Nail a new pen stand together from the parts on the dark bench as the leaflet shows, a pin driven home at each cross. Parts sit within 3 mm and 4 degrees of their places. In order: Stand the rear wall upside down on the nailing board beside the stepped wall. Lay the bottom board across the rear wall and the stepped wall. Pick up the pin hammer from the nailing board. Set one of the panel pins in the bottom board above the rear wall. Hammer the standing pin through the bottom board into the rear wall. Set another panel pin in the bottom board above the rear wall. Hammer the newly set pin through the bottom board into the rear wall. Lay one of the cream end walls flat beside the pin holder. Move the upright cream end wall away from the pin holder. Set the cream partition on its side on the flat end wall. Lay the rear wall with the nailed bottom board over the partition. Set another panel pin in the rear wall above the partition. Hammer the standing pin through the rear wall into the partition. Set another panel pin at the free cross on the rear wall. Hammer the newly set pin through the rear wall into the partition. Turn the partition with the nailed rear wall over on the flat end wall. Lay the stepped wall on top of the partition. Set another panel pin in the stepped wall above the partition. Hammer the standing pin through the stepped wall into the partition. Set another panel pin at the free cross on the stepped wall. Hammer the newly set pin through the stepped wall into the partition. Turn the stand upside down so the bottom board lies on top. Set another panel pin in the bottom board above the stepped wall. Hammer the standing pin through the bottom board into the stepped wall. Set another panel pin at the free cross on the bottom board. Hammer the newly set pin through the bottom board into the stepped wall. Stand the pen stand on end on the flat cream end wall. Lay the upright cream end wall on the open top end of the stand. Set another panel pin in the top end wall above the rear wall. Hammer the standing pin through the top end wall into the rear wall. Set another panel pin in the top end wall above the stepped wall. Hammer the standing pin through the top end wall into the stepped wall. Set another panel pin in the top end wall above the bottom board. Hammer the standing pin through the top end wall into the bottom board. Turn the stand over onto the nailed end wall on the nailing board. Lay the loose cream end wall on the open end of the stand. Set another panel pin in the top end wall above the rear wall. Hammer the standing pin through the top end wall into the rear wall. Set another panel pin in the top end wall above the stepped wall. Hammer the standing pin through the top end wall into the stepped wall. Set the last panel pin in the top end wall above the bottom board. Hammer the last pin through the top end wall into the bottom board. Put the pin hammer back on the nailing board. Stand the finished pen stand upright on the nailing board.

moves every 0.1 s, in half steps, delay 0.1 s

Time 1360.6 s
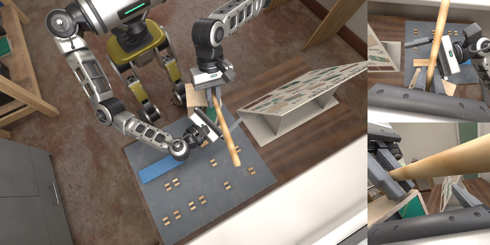C570 R529647317574501567567506426108e426652315 L515638314513589457404500472012e551605393

R489510488
R484506483
R482504479
R476502474
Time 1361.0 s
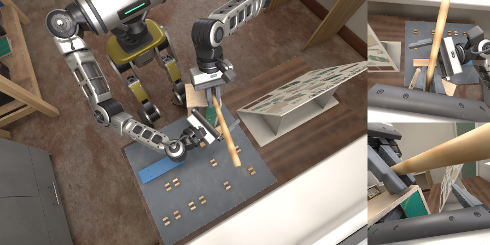C570 R526648315575502566566507425108e423653315 L515638314513589457404500472012e551605393

R471502469
R461502461
R454502454
R449502449
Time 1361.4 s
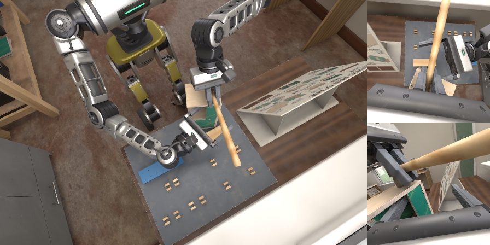C570 R519648309575502566566507425108e419653313 L515638314513589457404500472012e551605393

R449502451
R456502456
R466502462
R481502477
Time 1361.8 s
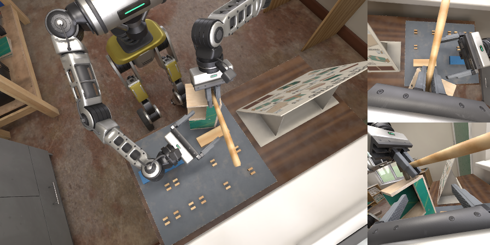C570 R508648299575502566566507425108e413651310 L515638313513589457404500472012e551605393

R494504491
hold
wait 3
R504506497
hold
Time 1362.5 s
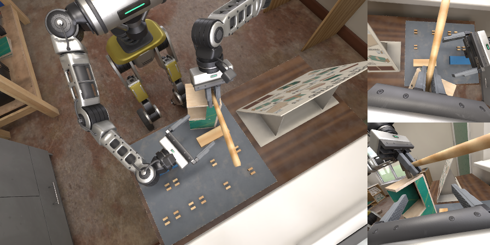C570 R506648297575502566566507425108e412651309 L515638313513589457404500472012e551605393

hold
hold
L500534498
L500520498
L500506498
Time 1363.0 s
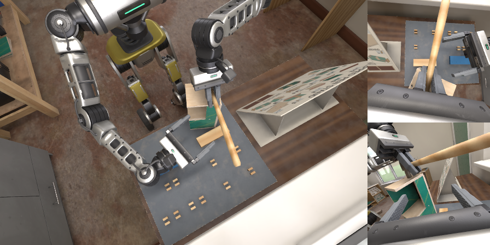C570 R506648297575502566566507425108e412651309 L515638314513590457404500472012e551605393

L500490500
L500474500
L500464500
L501470504498510500500
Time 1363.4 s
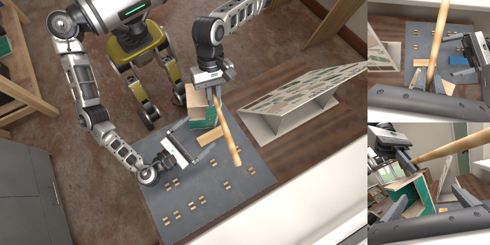C570 R506649297575502566566507425108e412651309 L516635313513589457404500472012e551604393

L503476505498522500500
R500502500 L508486509495538503500
L511496512493552506500
L513502516493560506500
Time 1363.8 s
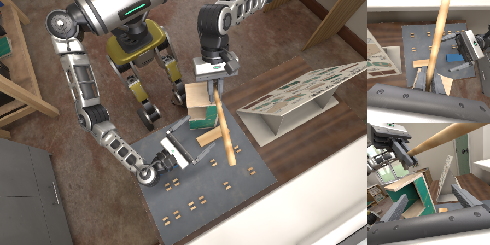C570 R506648297575502566566507425108e412651309 L516630314505589454401499487012e553604396

L513502516493562506500
L514502518493562506500
L512500518493562506500
L512500520491562506500
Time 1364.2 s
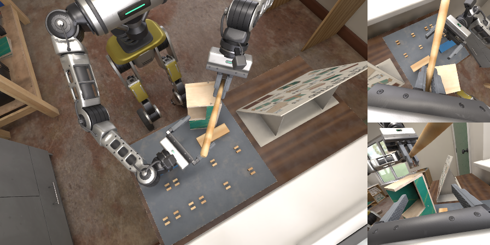C570 R506648296575502566566507425108e412651309 L519630318479586453406495532012e558610405

L512500520491562506500
L515502522493562506500
L515502522493562506500
L515500522493564504500
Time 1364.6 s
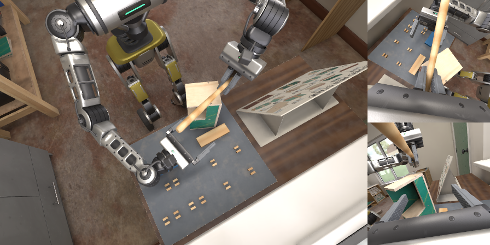C570 R506649297575502566566507425108e412651309 L522630322456582463430494571012e559615407

L515500523491564504500
L515500523491562506500
L515504523493558506500
L506512517495542503500
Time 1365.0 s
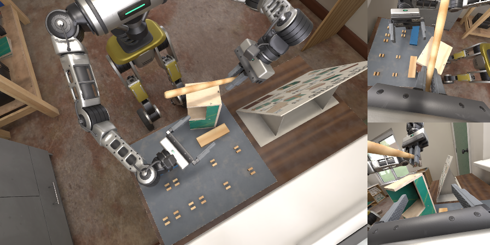C570 R506649297575502566566507425108e412651309 L525631327440578483470498595012e557617403

L496522509496526501500
L491528504
L490526500500504500500
L492516500
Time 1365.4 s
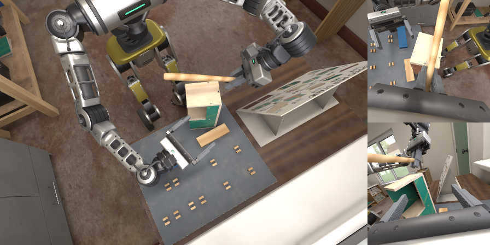C570 R506649297575502566566507425108e412651309 L525635330436576494492500600012e555618400

hold
hold
hold
R483486497500502500460
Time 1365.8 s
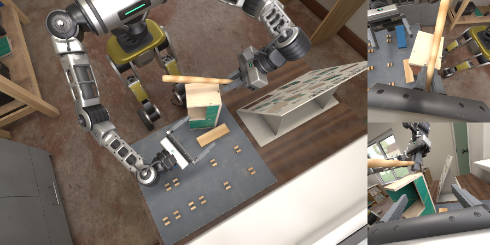C570 R506649297575502566566507425108e412651309 L524637330436576495492500600012e555620400

R466472495500506500460
R464468503498518500460
R473472516495532503460
R475474528493540504460
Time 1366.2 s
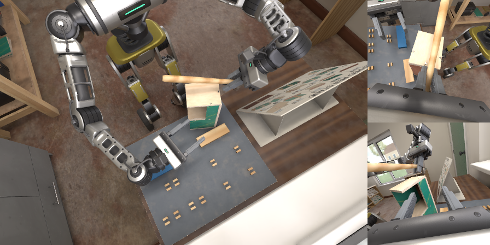C570 R501644296579502561561507421053e403652309 L524637330436576495492500600012e555620400

R476474533493548504480
R481476537493550504500
R491480536494540501500
R500484533496530501500
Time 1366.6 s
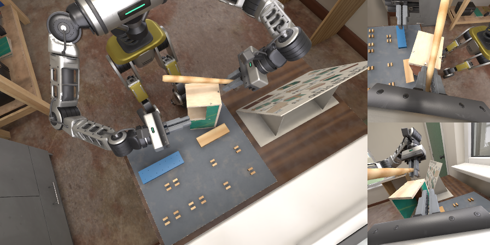C570 R496639302595508531531504405004e380654312 L524637330436576495492500600012e555620400

R506490527496526503500
R506488527496522501500e476448480
R517490535498514498500e503474485
R535496542e536518497
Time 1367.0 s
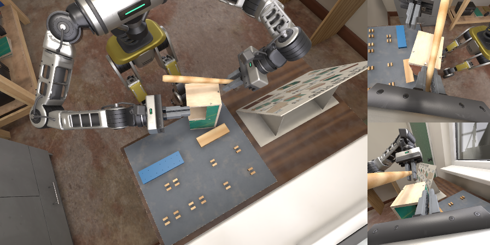C570 R497636309599510511511500401004e372645310 L524637330436576495492500600012e555620400

R550502543502504500500e558548507
R551504539
R545502530
R538502519
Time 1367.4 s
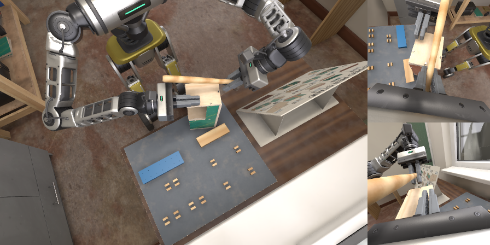C570 R506636318599509508508501400004e382652311 L524637330436576495492500600012e555620400

R532502508
R525504503
R515502501
R506500501
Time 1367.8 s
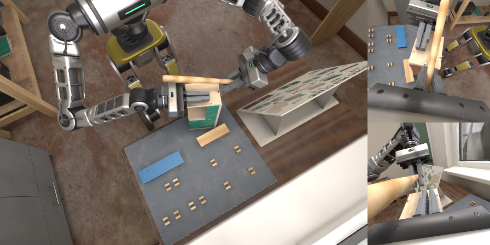C570 R513637321599509508507501400004e391656312 L524637330436576495492500600012e555620400

hold
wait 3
R498500500
R496498503
R496496503
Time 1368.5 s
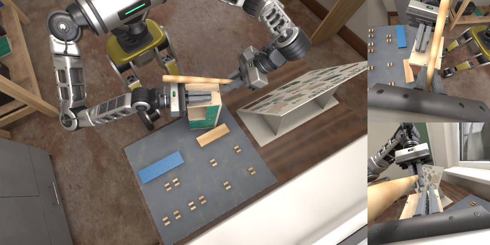C570 R513637321599510507507501400004e391657312 L524637330436576495492500600012e555620400

hold
hold
R504502499
R508504500
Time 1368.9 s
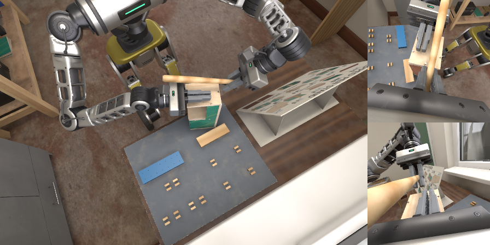C570 R513636321599510507507501400004e391657312 L524637330436576495492500600012e555620400

R511506502
R507506503
R502506502
R500506500
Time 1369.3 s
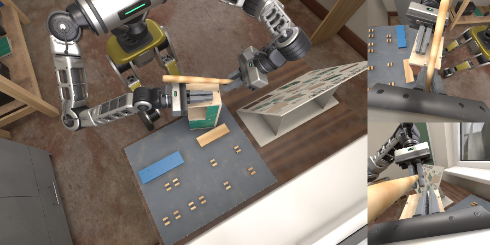C570 R515637321599509507507501400004e393657312 L524637330436576495492500600012e555620400

R500506500
R500506500
R500508500
hold
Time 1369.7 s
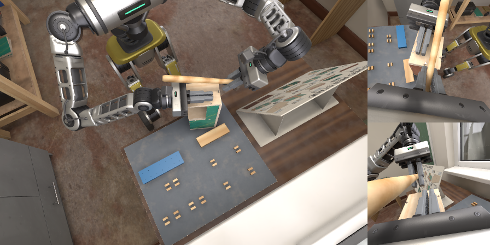C570 R515638321599509507507500400004e393658313 L524637330436576495492500600012e555620400

hold
R500510498
R500514498
R500518500
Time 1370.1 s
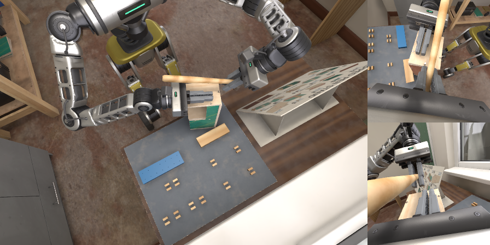C570 R515638321599508507507500400004e393658313 L524637330436576495492500600012e555620400

R500520500
hold
R502520498499502506500
hold
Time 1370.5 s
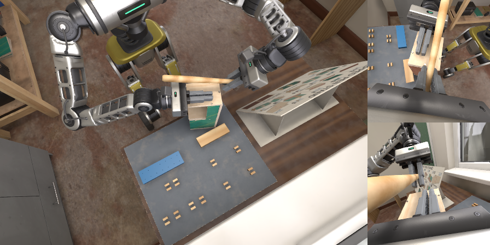C570 R515638321599507507507500400004e392658313 L524637330436576495492500600012e555620400

hold
R500524498
R500528498
R502530498
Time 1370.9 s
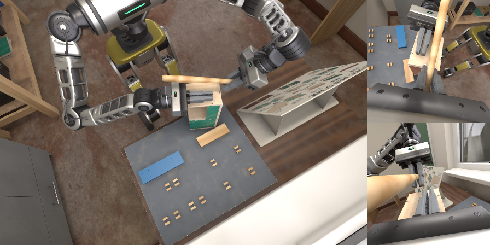C570 R515638321600506507507499400004e392659314 L524637330436576495492500600012e555620400

R502534498
hold
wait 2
R501538496
R501542496
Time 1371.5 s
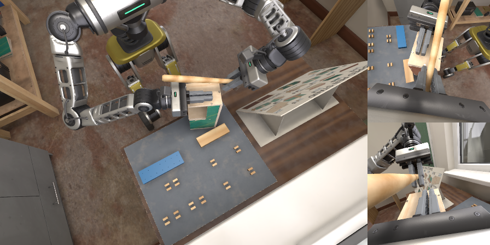C570 R515638322600505507507499400004e392659314 L524637330436576495492500600012e555620400

R501544496
R503548495
hold
hold
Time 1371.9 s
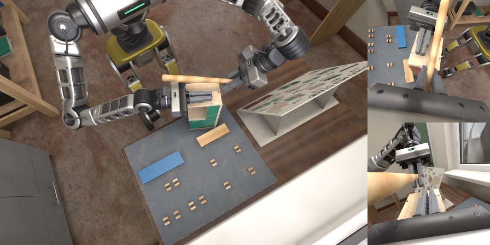C570 R514638321600504507507499400004e392659314 L524637330436576495492500600012e555620400

L505510497
L507518496500502500500
L507520494
L505516495
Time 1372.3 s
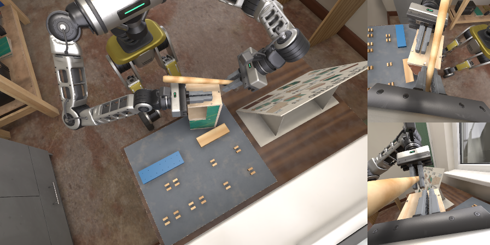C570 R514638321600504507507499400004e392659314 L524639330436577495493500600012e555620400

L503512495
L502510498
hold
hold
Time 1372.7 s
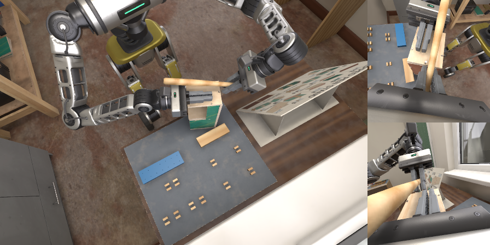C570 R514638321600504507507499400004e392659314 L524641330436577495493501600012e555622400

hold
hold
L504502497
L505502495
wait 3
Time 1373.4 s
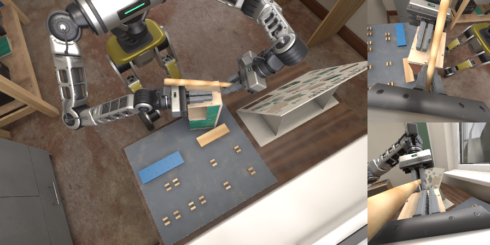C570 R514638321600504507507499400004e392659314 L524641329436577495493500600012e555622400

L501502496
L499502496
L497502496
hold
hold
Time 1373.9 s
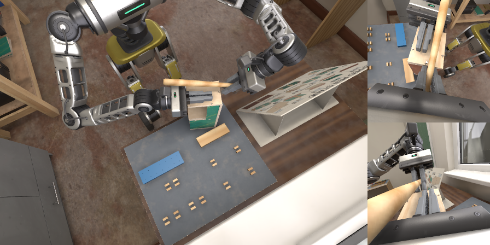C570 R514638321600504507507499400004e392659314 L524641329436577495493501600012e555622400

hold
L500500498
L497500496
L499502496
hold
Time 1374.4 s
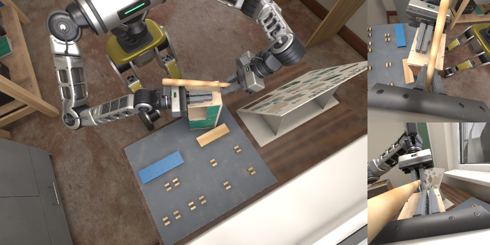C570 R514638321600504507507499400004e392659314 L523641329436577495493501600012e555622400

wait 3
L500502498
hold
L497502496
hold
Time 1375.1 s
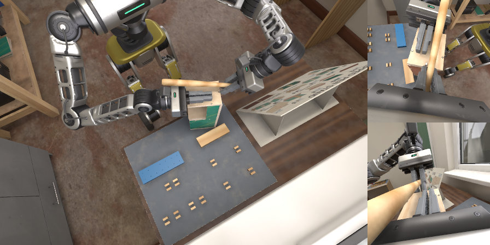C570 R514638321600504507507499400004e392659314 L523641329436577495493501600012e555622400

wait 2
L504502497
L506500499
L506500501
L506500501
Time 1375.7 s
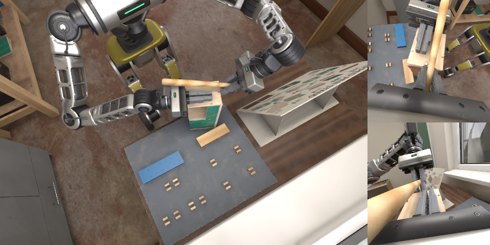C570 R514638321600504507507499400004e392659314 L523641329436577495493500600012e555622400

L504500499
R503548495 L500500498
hold
L499500496
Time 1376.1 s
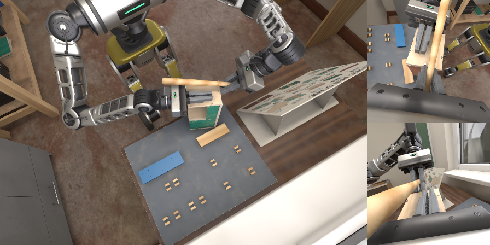C570 R514638321600504507507499400004e392659314 L523641330436577495493500600012e555622400

hold
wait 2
L502502498
L500502498
L500502498
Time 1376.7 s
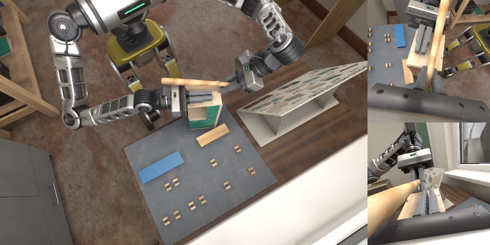C570 R514638321600504507507499400004e392659314 L522641330436577495493501600012e555622400

L499500496
hold
hold
L502502498
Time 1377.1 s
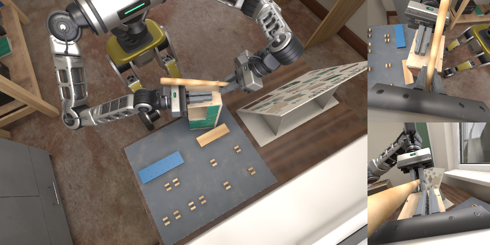C570 R514638321600504507507499400004e392659314 L522641330436577495493500600012e555622400

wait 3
L499502496
L497502496
hold
hold
L497500496
L495500497
hold
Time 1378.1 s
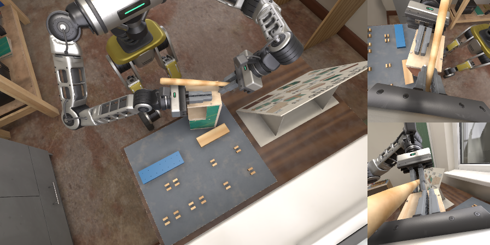C570 R514638321600504507507499400004e391659314 L521640330436577495493500600012e555622400

hold
L493498497
R507548496
L491498496
hold
L491498496
L491498496
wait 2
R509548496
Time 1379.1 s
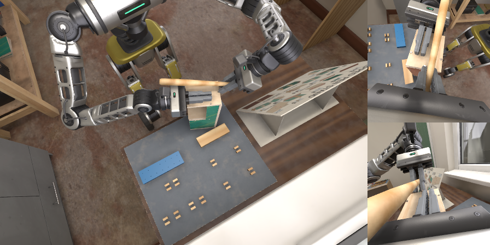C570 R514638321600504507507499400004e391659314 L521640330437578495492500600012e555621400

L489496496
hold
L487494497
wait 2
R511548496 L487494497499502504500
L487492495
L485492495
hold
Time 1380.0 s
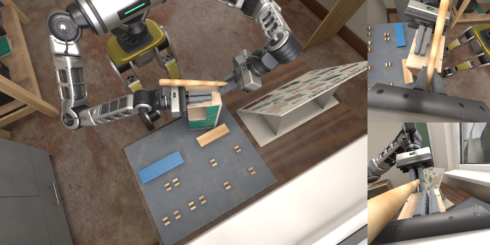C570 R514638321600504507507499400004e391659314 L521640330438578495492499600012e555621400

hold
L485490495
hold
R512548498
L483488495
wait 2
L483486495
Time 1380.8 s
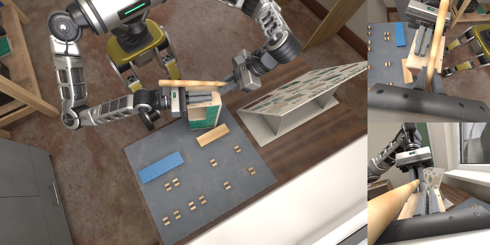C570 R514638321600504507507499400004e391659314 L521640330438579495491499600012e555621400

hold
hold
hold
hold
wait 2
